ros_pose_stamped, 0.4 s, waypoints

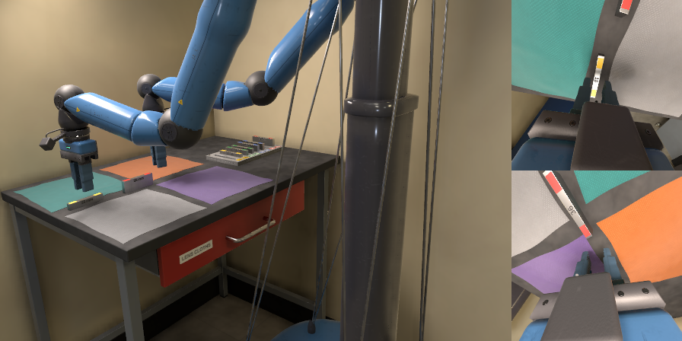R 526 108 862, -2 -2 -100, 95 -31 -1, 26. L 535 350 854, 0 0 -100, -100 -5 0, 24. Base. Camera -507 885 1210, 62 -73 -29, -77 -64 -3
right_pose: {position: {x: 0.5260, y: 0.1078, z: 0.8616}, orientation: {x: 0.808, y: 0.589, z: -0.013, w: 0.001}}
right_gripper: {position: 0.0264}
left_pose: {position: {x: 0.5351, y: 0.3498, z: 0.8541}, orientation: {x: 0.726, y: -0.688, z: 0.001, w: 0.001}}
left_gripper: {position: 0.0244}
base: {forward: 0.0000, left: 0.0000, turn_left: 0.000}

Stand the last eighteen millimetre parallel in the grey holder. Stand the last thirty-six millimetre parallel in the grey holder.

right_pose: {position: {x: 0.5265, y: 0.1869, z: 0.8581}, orientation: {x: 0.705, y: 0.710, z: -0.002, w: 0.001}}
left_pose: {position: {x: 0.5344, y: 0.3504, z: 0.8443}, orientation: {x: 0.726, y: -0.688, z: 0.001, w: 0.001}}
